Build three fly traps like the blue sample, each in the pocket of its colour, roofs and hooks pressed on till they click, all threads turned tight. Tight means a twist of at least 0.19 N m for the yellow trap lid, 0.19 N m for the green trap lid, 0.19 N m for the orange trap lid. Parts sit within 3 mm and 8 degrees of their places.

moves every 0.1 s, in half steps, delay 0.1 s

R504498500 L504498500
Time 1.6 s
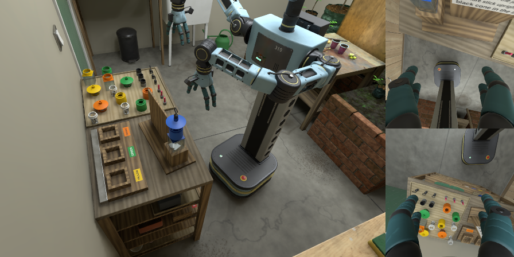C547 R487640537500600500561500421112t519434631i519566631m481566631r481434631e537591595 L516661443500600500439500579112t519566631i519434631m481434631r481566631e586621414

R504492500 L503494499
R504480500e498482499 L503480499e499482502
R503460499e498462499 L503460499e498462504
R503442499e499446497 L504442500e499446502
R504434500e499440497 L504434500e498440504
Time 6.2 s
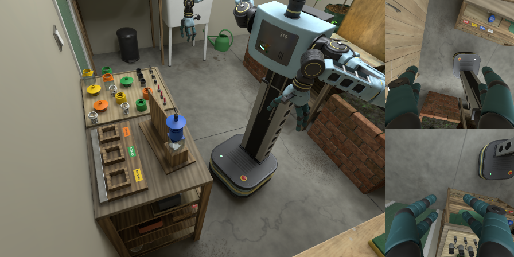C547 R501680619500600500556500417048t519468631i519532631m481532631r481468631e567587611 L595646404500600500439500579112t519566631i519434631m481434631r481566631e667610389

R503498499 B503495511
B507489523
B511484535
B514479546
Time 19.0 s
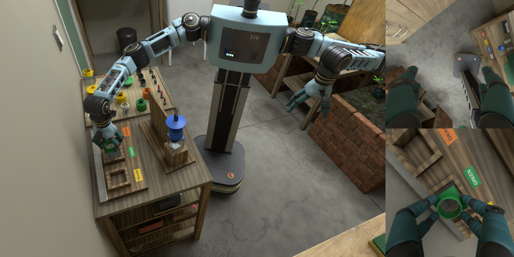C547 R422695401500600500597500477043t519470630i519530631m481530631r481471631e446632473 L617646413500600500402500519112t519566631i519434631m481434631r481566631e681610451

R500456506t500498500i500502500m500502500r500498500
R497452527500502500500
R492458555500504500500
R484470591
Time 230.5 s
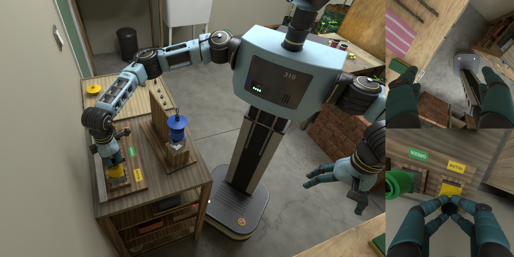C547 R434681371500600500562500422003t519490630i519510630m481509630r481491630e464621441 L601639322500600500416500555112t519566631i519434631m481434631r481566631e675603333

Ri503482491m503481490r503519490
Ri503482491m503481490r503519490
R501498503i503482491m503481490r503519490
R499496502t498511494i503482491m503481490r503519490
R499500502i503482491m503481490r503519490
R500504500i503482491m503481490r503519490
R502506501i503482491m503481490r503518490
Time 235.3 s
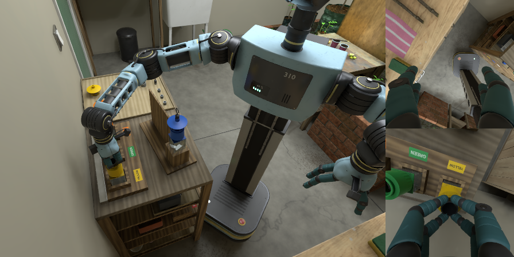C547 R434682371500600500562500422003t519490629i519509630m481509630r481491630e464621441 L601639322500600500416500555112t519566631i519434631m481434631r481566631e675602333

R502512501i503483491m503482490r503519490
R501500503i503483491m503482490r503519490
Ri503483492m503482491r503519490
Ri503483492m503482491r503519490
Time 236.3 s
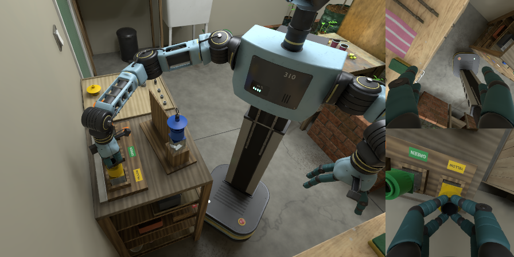C547 R434682371500600500562500422003t519490629i519509630m481509630r481491630e464621441 L601639322500600500416500555112t519566631i519434631m481434631r481566631e675603333

R502500501t500497500i500503500m500503500r500497500
Rt500495500i500506500m500506500r500494500
Rt499491501i500509501m500509501r500491501
Rt499491501i500509501m500510501r500490501
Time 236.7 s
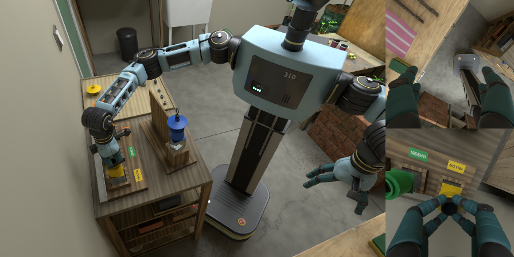C547 R434682371500600500563500422010t519487630i519513630m481512630r481488630e464621441 L601639322500600500416500555112t519566631i519434631m481434631r481566631e675603333

Rt499492501i500506501m500506501r500490501
R501496503t500496500m500504500r500490501
R501478503t500499500r500492501
R501460507t500502500m500501500r500499501
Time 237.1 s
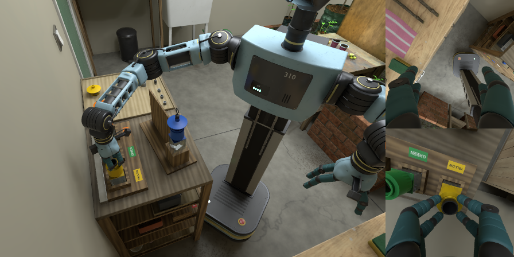C547 R434682371500600500562500422028t518477631i519521631m481521631r481478631e464621441 L601639322500600500416500555112t519566631i519434631m481434631r481566631e675603333

R503452525r500502500
R504460549500502500500r500503500
R502472583
R502484611500504500500
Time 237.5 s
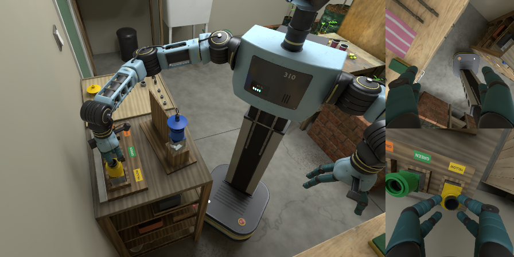C547 R434676373499600500562500422026t518479631i519521631m481522631r481477631e463619445 L601639322500600500416500555112t519566631i519434631m481434631r481566631e675602333

R502492631r500501500
R503496640501504498500
R504498642501504498500
R504500642501504498500
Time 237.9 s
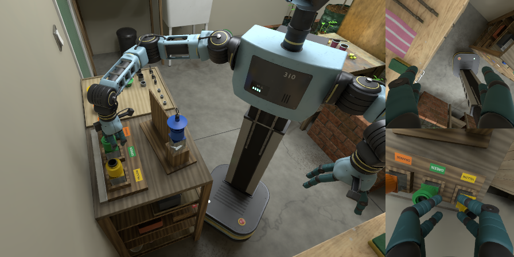C547 R434674391499600499561500421026t518479631i519521631m481522631r481478631e464615463 L601639323500600500416500555112t519566631i519434631m481434631r481566631e675602333

R503502640501504498500
R504502632501504498500
R504502612
R503500586501504498500
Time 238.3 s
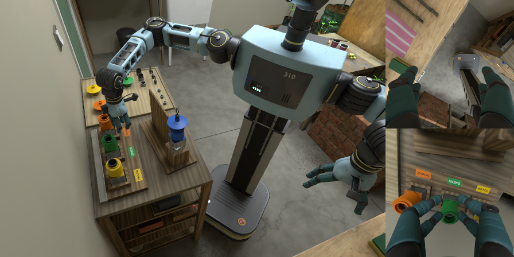C547 R435674413499600499559500419026t518479631i519521631m481522631r481478631e469606481 L601639323500600500416500555112t519566631i519434631m481434631r481566631e675603333

R504500554
hold
hold
hold
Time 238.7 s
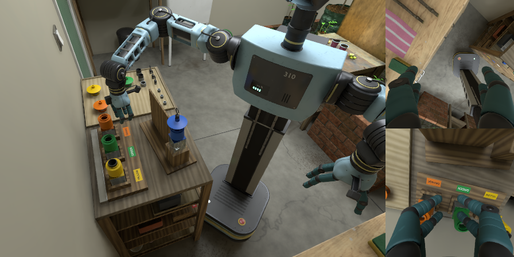C547 R435674423500600499558500418026t518479631i519521631m481522631r481478631e473601487 L601639323500600500416500555112t519566631i519434631m481434631r481566631e674603333

hold
hold
B497496500
B489486500
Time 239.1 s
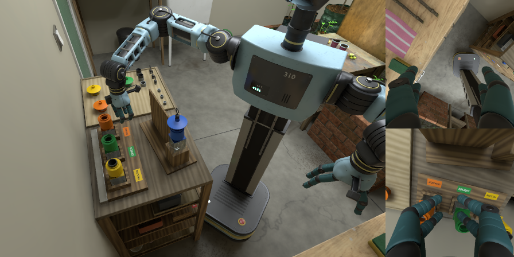C547 R435674424500600500558500418026t518479631i519521631m481522631r481478631e473601488 L601639323500600500416500555112t519566631i519434631m481434631r481566631e675603333

B479473501
B473465501
B473465500
B478471500
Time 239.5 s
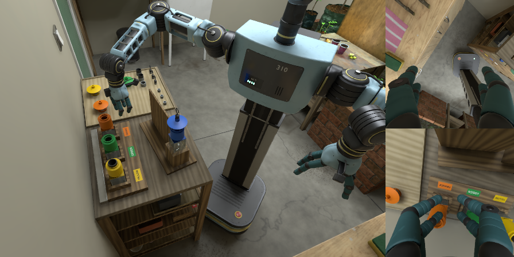C547 R430674437500600500558500418026t518479631i519521631m481522631r481478631e470600499 L597639337500600500416500554112t519566631i519434631m481434631r481566631e671602345

B488483500
hold
hold
hold
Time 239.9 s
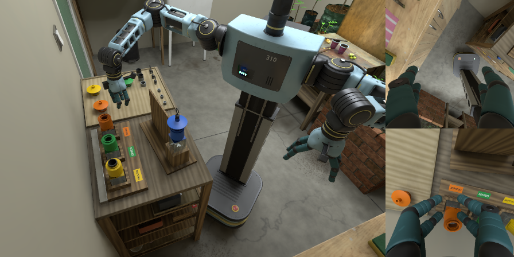C547 R427674445500600499558499418026t518479631i519521631m481522631r481478631e466601509 L593639344500600500416501555112t519566631i519434631m481434631r481566631e667603355

hold
hold
hold
hold
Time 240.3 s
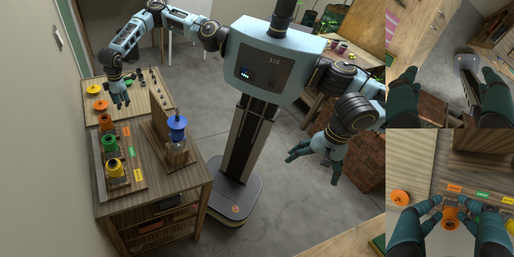C547 R428674444500600500558500418026t518479631i519521631m481522631r481478631e466600508 L594639344500600500416500554112t519566631i519434631m481434631r481566631e667602354

hold
hold
hold
hold
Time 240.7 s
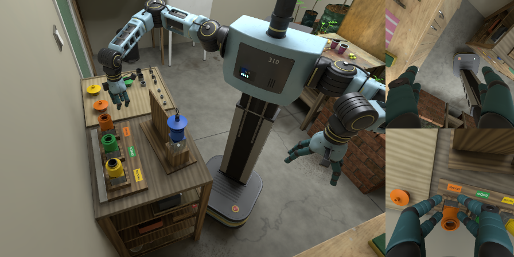C547 R428674444500600500558500418026t518479631i519521631m481522631r481478631e466601508 L594639343500600500416500554112t519566631i519434631m481434631r481566631e667603354

hold
hold
R502500505
R503504523
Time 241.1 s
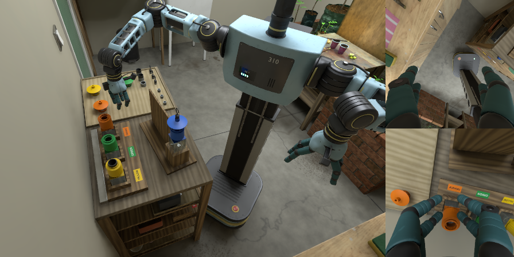C547 R427674444500600500558500418026t518479631i519521631m481522631r481478631e466601508 L594639343500600500416500554112t519566631i519434631m481434631r481566631e667603354

R504510549500502500500
R503518581
R504524610500504500500
R505528630500504500500
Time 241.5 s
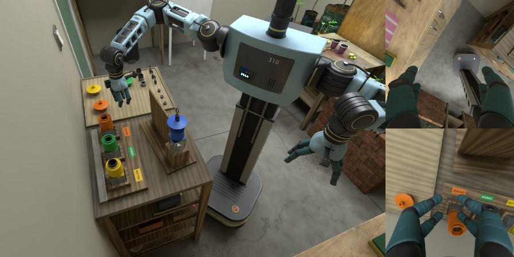C547 R428677452500600500557500418026t518479631i519521631m481522631r481478631e468598511 L594639343500600500416500554112t519566631i519434631m481434631r481566631e667603354

R505530639500504500500
R504530642500504500500
R504530642500504500500e548468535
R504532642502506501500e548478535
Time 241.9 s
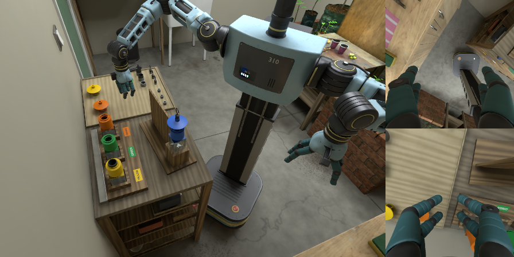C547 R428682473500600499555499417026t518479631i519521631m481522631r481478631e476590519 L594639343500600500416500554112t519566631i519434631m481434631r481566631e667603354

R503532644
R505532645502506501500
R505532645
R506532643500506500500
